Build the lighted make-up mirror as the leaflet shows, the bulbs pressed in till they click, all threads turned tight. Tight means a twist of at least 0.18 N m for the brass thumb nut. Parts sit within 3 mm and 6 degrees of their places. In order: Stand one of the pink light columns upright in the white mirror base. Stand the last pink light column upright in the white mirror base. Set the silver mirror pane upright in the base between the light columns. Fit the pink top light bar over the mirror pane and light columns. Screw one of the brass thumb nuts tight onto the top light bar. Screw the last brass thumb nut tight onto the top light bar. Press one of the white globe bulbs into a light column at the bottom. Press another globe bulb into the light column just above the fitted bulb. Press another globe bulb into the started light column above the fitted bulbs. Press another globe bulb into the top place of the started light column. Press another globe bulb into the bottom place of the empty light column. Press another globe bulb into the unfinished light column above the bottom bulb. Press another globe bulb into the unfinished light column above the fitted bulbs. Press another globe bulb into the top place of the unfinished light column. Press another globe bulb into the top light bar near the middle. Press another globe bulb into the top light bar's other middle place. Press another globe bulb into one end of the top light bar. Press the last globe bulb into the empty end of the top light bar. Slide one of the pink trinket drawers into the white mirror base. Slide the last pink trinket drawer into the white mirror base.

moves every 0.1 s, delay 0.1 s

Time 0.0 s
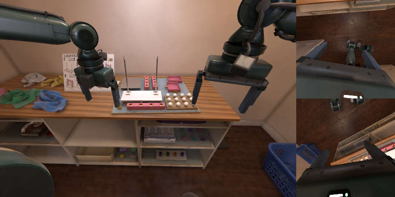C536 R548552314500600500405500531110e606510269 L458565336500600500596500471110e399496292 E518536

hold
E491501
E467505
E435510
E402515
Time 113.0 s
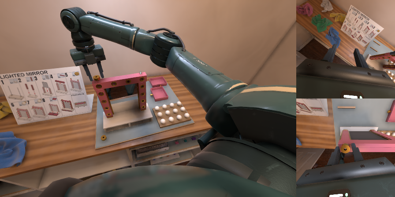C544 R443574360501600500581499559033e513534339 L381531281454571553576500565054e374537202 E465544

hold
R500500500500502500500
R500500500500531500496
R500500500500550500500
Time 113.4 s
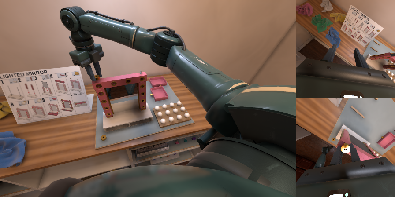C544 R443573360501600500549499587025e514533339 L381530281454571553576500565054e374537202 E465544

R500500500500556500500
R500500500500558500500e501499500
R500500500500558500500
R500500500500559500500
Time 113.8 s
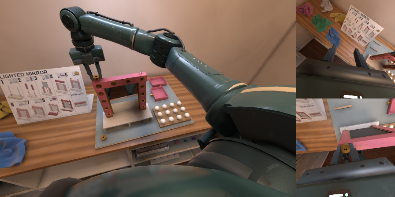C544 R443574360501600500597499525025e513534339 L381531281454571553576500565054e374537202 E465544

R500500501500559500500
R500500501500559500500e499499500
R500500501500559500500
R500500501500559500500
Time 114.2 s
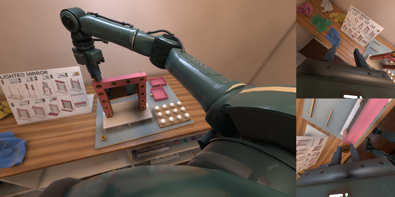C544 R443574360501600500581499441025e513535339 L381531281454571553576500565054e374537202 E465544

R500500501500559500500
R500500501500558500500
R500500500500558500500e500501500
R500500501500559500500
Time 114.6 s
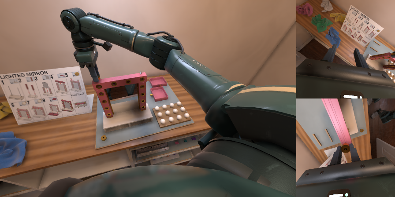C544 R443574360501600500506500400025e513536339 L381531281454571553576500565054e374537201 E465544

R500500501500559500500
R501500501500559500500e502502500
R501500500500558500500
R500500501500558500500
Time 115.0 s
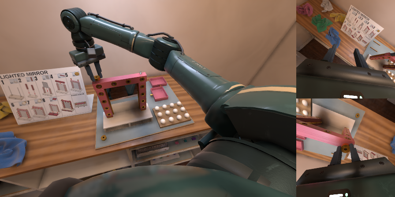C544 R443574360501600500426500432025e513536339 L381531281454571553576500565054e374537202 E465544

R500500501500559500500
R501500501500559500500e500501501
R501500501500559500500
R501500501500558500500
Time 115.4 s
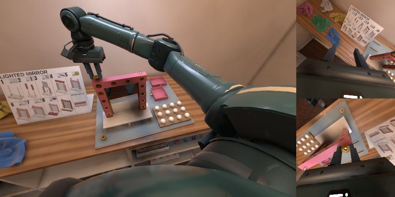C544 R443574360501600500401501514025e513538339 L381531281454571553576500565054e374537202 E465544

R501500500500559500500
R501500501500555500500e500501500 Le501500500
R501500501500534500500
R501500501500512500500
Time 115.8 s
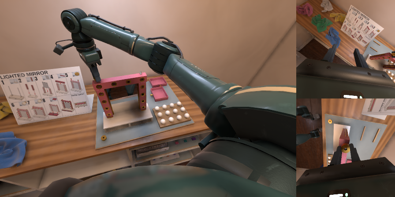C544 R443574360500600500446500584025e512539339 L381531281454571553576500565054e374537201 E465544

hold
hold
R501500500500524500500
R501500500500544500512
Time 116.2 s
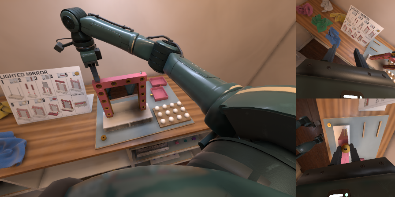C544 R443574360500600500455500589025e512539339 L381531281454571553576500565054e374536201 E465544

hold
R500500500500497500500
R499500500500469500500
R499500500500451500500e501494501
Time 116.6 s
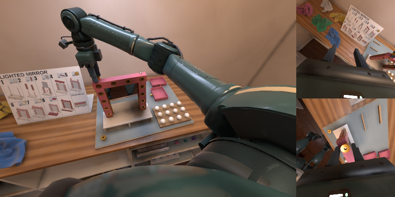C544 R443574360500600500487500599037e512540339 L381531281454571553576500565054e374536201 E465544

R500500500500443500500
R501500500500442500500
R500500500500442500500
R500500500500441500500
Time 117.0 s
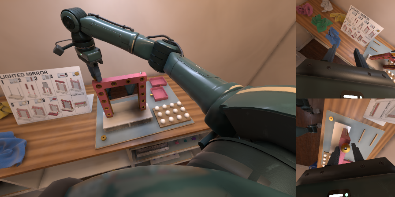C544 R443574360500600500420500560037e512538339 L381531281454571553576500565054e374536201 E465544

R500500500500441500500e501495500 Le500500501
R500500500500441500500
R500500500500442500500
R500500500500442500500
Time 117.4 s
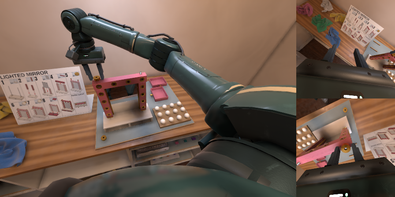C544 R443574360500600500403500476037e513537339 L381531281454571553576500565054e374537201 E465544

R500500501500441500500e501495500
R500500501501441500500
R500500500501442500500
R500500500500442499500
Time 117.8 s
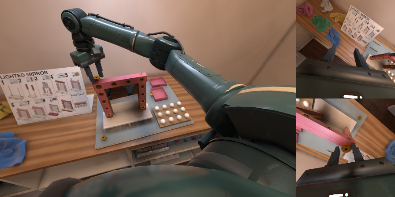C544 R443574360500600500458501409037e513536339 L381531281454571553576500565054e374537201 E465544

R500500500500442499500
R500500500500442500500e502497500
R500500500500441500500
R500499500500442500500
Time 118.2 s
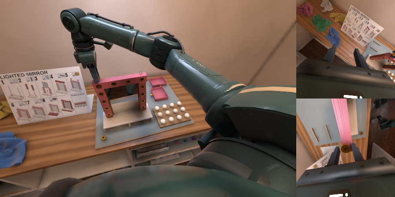C544 R443574360501600501543500410037e513535339 L381531281454571553576500565054e374537202 E465544

R499499499500442500500
R500501499500441500500e500496501
R500501500500441500500
R500500500500442500500
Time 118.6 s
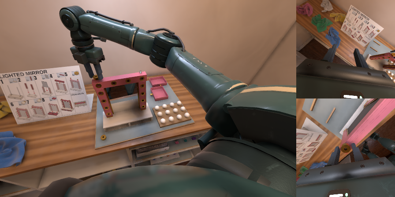C544 R443574360501600500597499476037e513534339 L381530281454571553576500565054e374537202 E465544

R500501500500442500500
R500500500500442500485
R500500500500442500500e502497500
R500499500500446500500
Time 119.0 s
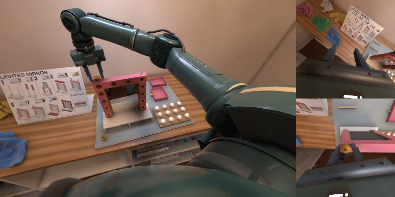C544 R443574360501600500581499559032e513534339 L381531281454571553576500565054e374537201 E465544

R500499500500472500500
R500499500500503500500
R500499500500530500494
R500500500500549500500
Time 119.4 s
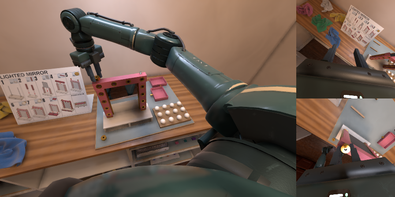C544 R443574360501600500549500587027e514534339 L381531281454571553576500565054e374537201 E465544

R500500500500557500500e501499500
R500500500500558500500
R500499500500559500500
R500499500500559500500
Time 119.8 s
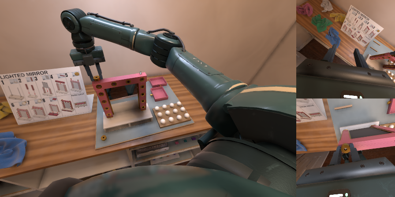C544 R443574360501600500597499525027e514534339 L381531281454571553576500565054e374537201 E465544

R500499500500559500500
R500499501500558500500e499498500
R500499501500558500500
R500499501500558500500
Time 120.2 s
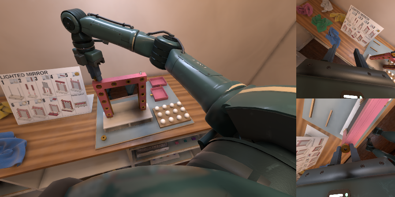C544 R443575360501600500581500441027e513535339 L381531281454571553576500565054e374537201 E465544

R500499500500559500500
R500499500500559500500
R500499501500558500500e500499500 Le501500500
R500499501500558500500
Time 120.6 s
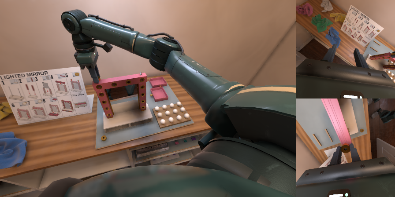C544 R443575360501600500506500400027e513537339 L381532281454571553576500565054e374537201 E465544

R500499501500559500500
R501499500500559500500
R501499500500559500500e501501500 Le501500500
R500499501500559500500
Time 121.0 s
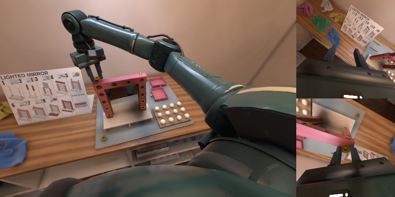C544 R443575360501600500427501432027e513538339 L381532281454571553576500565054e374537201 E465544

R500499501500559500500
R501499500500559500500
R501500500500558500500e501501501
R501499501501559500500 Le500502503
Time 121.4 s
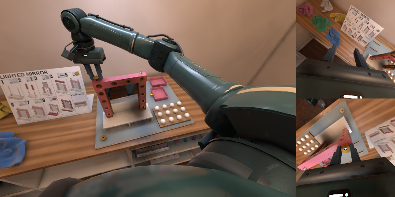C544 R443574360501600500401501514027e513538339 L381531281454571553576500565054e374536201 E465544

R501499500501559500500
R500499500500558500500
R500499500500559500500
R500499500500554500510
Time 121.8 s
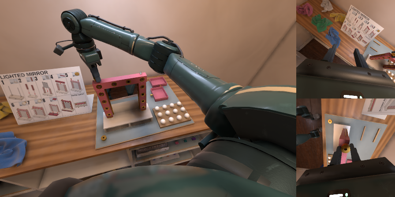C544 R443575360501600500447500585027e512539339 L381531281454571553576500565054e374537202 E465544

hold
R501500500500498500500e501498501
R500501500500470500500e501496501
R500500500500451500500
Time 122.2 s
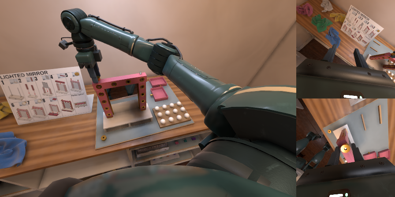C544 R443574360500600500488500599037e512540339 L381531281454571553576500565054e374537202 E465544

R500500500500443500500
R500500500500442500500
R500500500500441500500e502495501
R500500500500441500500
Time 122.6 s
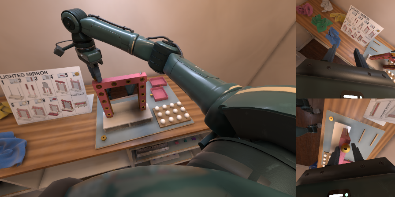C544 R443574360501600500420500560037e512539339 L381531281454571553576500565054e374537202 E465544

R500500500500441500500
R500501500500442500500
R500500500500442500500e501496500 Le500501500
R500500500500441500500
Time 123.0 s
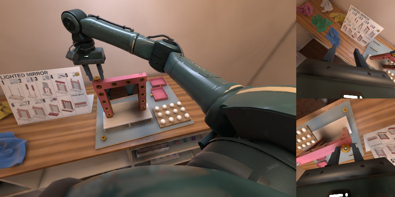C544 R443575360500600500403500476037e513538339 L381532281454571553576500565054e374537201 E465544

R500500501500442500500
R500500500500441500500
R500500500500442500500e502496500
R500500500500442500500
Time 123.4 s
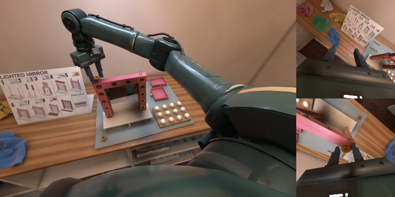C544 R443575360500600500457500410037e513537339 L381531281454571553576500565054e374537202 E465544

R500500500501442500500
R500500500500441500500
R500500500500442500500
R500500500500441500500e502497500
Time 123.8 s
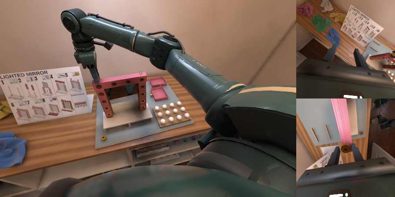C544 R443574360501600500542500409037e513536339 L381531281454571553576500565054e374537202 E465544

R500500500501441500500
R500499500500446500500
R500500500500467500500
R500500500500488500500
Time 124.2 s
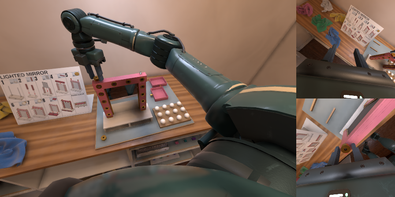C544 R443574360501600500596500473037e513535339 L381531281454571553576500565054e374537202 E465544

R500500500
hold
R500500500500496500500
R500500500500476500500
